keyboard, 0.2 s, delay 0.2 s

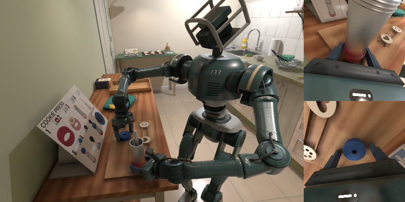R -173 555 733, -1 100 -1, -59 -1 -81, 88. L -81 552 530, -67 42 61, 68 1 73, 67. Base. Camera 582, -2 44 90, 100 5 0

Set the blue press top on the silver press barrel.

R> x41 L> x10
